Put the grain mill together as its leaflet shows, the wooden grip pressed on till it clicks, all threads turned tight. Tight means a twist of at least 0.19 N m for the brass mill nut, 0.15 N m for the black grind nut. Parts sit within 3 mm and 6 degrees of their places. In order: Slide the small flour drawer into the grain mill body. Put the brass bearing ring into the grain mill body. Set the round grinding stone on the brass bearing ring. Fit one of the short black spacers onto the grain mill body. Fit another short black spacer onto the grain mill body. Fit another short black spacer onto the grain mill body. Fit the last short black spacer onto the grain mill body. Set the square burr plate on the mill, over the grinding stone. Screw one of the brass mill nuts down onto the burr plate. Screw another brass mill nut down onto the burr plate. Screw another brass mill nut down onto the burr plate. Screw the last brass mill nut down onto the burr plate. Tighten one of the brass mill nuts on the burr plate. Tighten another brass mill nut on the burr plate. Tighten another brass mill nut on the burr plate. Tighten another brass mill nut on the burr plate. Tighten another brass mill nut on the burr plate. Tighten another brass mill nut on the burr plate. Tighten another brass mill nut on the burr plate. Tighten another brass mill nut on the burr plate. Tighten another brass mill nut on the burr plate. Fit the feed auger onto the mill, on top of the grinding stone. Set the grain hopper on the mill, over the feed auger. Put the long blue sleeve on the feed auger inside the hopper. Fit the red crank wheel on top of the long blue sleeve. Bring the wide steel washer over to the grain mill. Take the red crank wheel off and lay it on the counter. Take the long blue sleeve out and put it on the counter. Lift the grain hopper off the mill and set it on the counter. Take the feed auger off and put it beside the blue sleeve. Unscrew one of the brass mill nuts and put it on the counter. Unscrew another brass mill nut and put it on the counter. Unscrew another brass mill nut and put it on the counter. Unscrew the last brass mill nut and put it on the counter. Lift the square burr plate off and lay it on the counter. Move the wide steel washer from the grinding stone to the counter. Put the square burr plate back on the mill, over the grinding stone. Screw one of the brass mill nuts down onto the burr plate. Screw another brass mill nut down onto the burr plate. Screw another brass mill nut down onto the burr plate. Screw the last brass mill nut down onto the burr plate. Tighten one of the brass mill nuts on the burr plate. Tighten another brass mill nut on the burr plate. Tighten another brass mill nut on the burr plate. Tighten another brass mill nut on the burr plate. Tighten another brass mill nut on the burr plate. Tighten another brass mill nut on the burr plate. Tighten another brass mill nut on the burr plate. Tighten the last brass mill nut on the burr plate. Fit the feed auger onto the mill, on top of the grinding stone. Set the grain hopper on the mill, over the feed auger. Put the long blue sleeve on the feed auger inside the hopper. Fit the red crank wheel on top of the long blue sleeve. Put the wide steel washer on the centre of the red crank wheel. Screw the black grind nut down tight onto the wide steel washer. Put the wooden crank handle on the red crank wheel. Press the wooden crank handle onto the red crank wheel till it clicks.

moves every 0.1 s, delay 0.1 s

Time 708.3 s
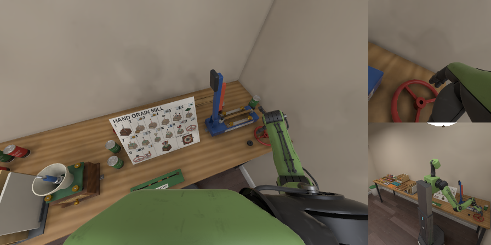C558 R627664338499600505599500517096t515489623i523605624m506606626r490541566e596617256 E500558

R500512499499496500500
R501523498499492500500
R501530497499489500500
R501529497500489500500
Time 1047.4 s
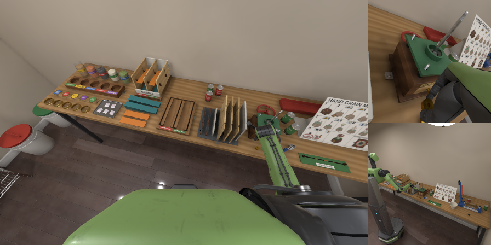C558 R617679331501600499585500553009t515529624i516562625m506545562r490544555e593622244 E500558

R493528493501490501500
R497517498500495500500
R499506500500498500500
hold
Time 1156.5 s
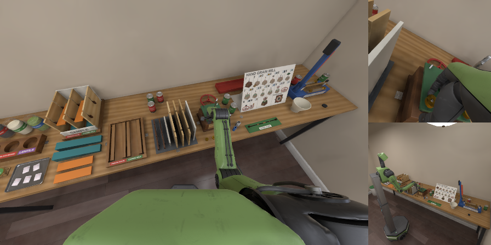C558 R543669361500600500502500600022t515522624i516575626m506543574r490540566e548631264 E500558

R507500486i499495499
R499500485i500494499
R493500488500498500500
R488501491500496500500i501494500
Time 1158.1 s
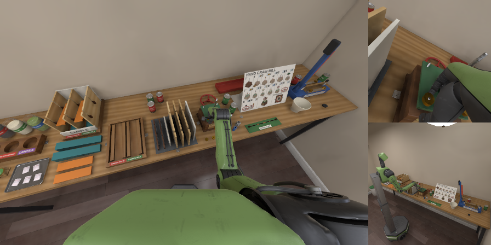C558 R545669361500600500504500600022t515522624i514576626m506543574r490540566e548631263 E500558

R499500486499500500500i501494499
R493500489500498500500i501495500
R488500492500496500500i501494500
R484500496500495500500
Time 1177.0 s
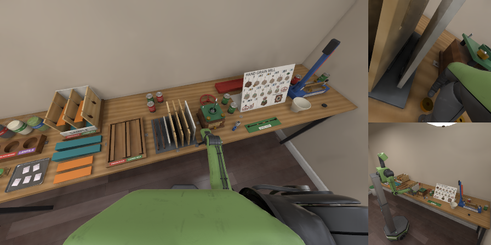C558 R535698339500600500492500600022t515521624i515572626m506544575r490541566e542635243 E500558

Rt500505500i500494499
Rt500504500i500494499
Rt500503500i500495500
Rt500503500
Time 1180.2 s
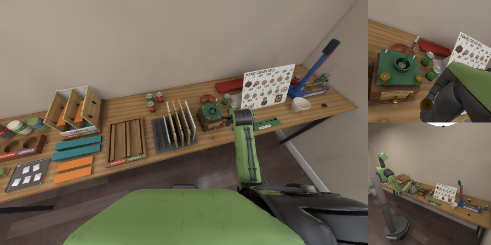C558 R566651344500600499535501594009t516529624i515562625m507544563r490542556e566632254 E500558

B500500537
R498500501 B500500553
B500500562
B500500562
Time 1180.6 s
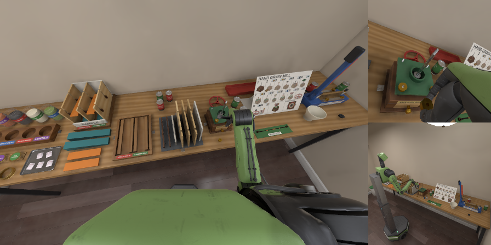C558 R565651344499600499535501594009t516529624i515562625m507544563r490542556e567632253 E500558

B501500555
B501500541
B501500522
R501500500
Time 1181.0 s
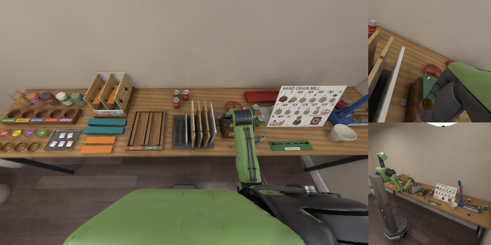C558 R565651344500600499535501594009t516529624i515562625m507544563r490542556e567632253 E500558

R501500499
hold
hold
hold
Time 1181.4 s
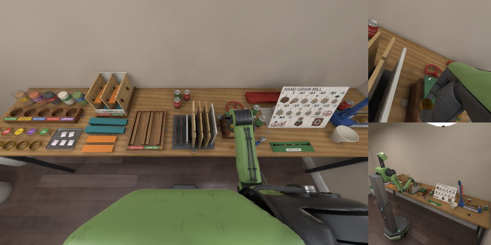C558 R566651344500600499535501594009t516529624i515562625m507544563r490542556e566632254 E500558

R501500503500500500500
R506504516500501500500
R513508532500502500500
R518510545500503500500
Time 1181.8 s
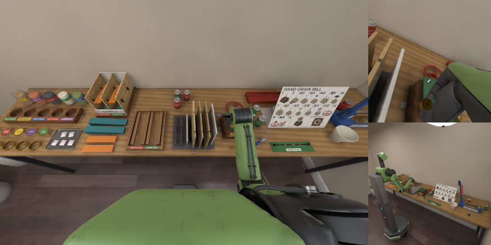C558 R567652349500600499536501593009t516529624i515562625m507544563r490542556e566631257 E500558

R521510550500503500500
R523509550500503500500
R522508545501503500500
R516513531
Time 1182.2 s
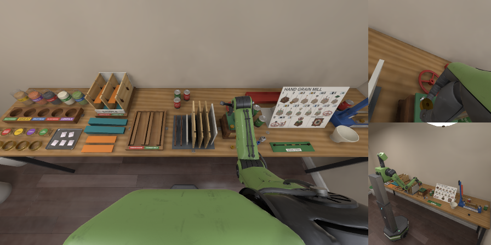C558 R576656369500600498540501592009t516529624i515562625m507544563r490542556e567625272 E500558

R510517516501500500500
R504513506
hold
hold
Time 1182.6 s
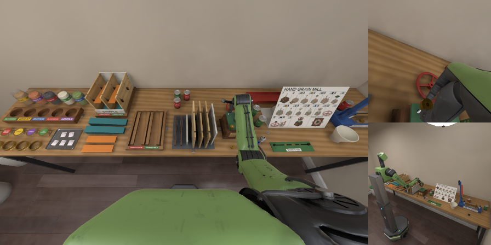C558 R579662376500600499540501591009t516529624i515562625m507544563r490542556e567621280 E500558

hold
R501505499
R502510500
R502512500
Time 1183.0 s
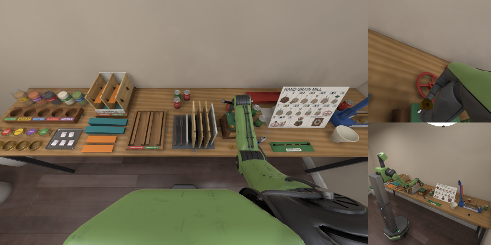C558 R579663375500600499540501591009t516529624i515562625m507544563r490542556e567622280 E500558

R500510500501499500500
R499509499
R500509499500499500500
R500506500
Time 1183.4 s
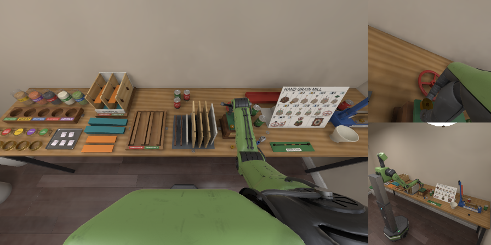C558 R579667375500600500540500592009t516529624i515562625m507544563r490542556e566622279 E500558

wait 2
Rt500508498i501492497m500501500
Rt500503499i500497499
R500502500t500499500i500501500m500499500
R499503499t500498500i500502500m500499500
R497503494500499500500t500497500i500503500
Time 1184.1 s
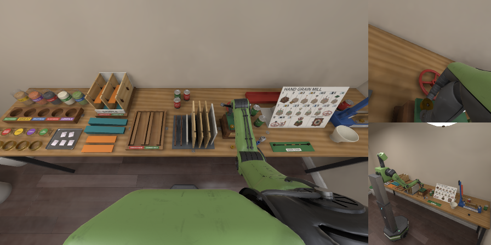C558 R580669375500600500539500592011t515528624i515563625m507545563r490542556e566622279 E500558

R496501490t500496500i500504500
R501500488500501500500i500505500m500500505r500499504
R506500487500503500500m500499507r500498506
R505501485499503500500m500499507r500498507
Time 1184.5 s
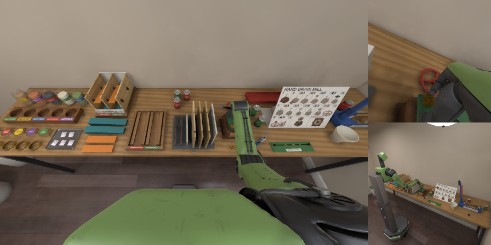C558 R579669372500600500539500592020t515524624i515573626m507544564r490542557e567624275 E500558

R501500485m499500506r500499505
R495499487500500500500i501495499r500500504
R490500491500498500500i501494499m500501503
R485500497500496500500i501494499
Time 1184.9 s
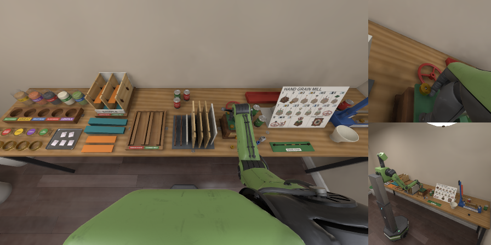C558 R580669367500600500541500591021t515523624i514575626m506543572r490540565e568626271 E500558

R484500502500495500500i501496499
R485500508500495500500
R489500514500496500500i501501501
R495501516i500503501
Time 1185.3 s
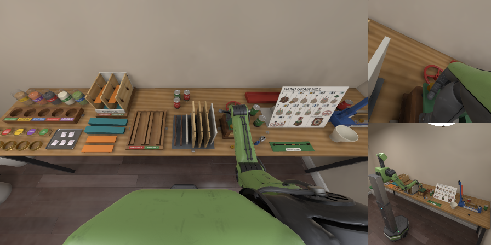C558 R575669367500600500536500593017t515523624i516566624m507544574r490540566e565627271 E500558

R502501514i499506502
R508500511500501500500i499505501
R513500507500503500500i499505501
R515500501500505500500i499505501
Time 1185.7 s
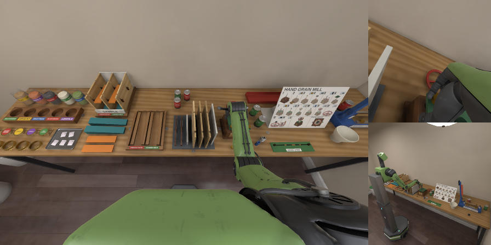C558 R574669372500600500535500594017t515523624i516568625m507544574r490540566e564625275 E500558

R517500495500505500500i498505501
R515500489500505500500i498500500
R510500485
R501500485i499496499
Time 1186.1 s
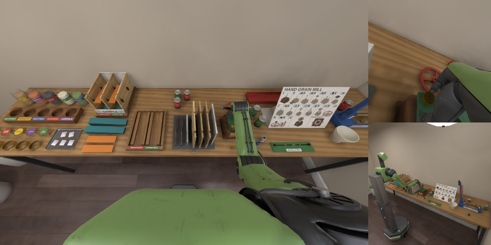C558 R580669370500600500541500591021t515523624i514576626m507544574r490540566e567625273 E500558

R495500487i500495499
R490500492500498500500i501495499
R486500497500496500500i501494499
R484499502500495500500i501494499
